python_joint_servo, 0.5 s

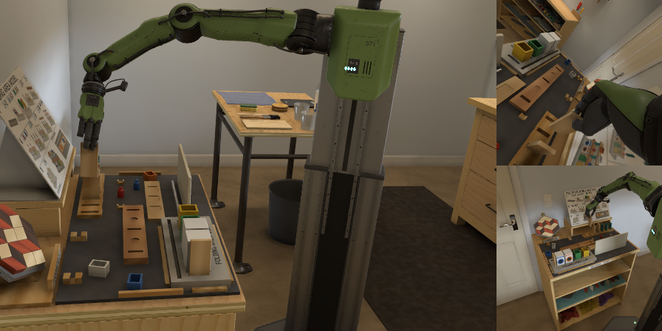R joints -52 95 47 51 69, 340 -696 206, 7 -15 -99, 90 43 0, 4, tips 15 37 124, 22 56 125, 4 56 124, -10 40 66. Torso joints 860. Base. Camera 1655 10 701, -92 -18 -34, -22 97 8
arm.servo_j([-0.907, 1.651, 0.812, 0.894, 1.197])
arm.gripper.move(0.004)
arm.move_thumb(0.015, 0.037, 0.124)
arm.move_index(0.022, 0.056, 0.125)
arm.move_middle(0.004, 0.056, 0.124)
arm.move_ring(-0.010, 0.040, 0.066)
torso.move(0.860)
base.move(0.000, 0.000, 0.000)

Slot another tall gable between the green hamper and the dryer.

arm.servo_j([-0.884, 1.684, 0.903, 0.837, 1.239])
arm.gripper.move(0.000)
arm.move_thumb(0.015, 0.049, 0.119)
arm.move_index(0.021, 0.048, 0.123)
arm.move_middle(0.005, 0.051, 0.122)
arm.move_ring(-0.010, 0.040, 0.067)
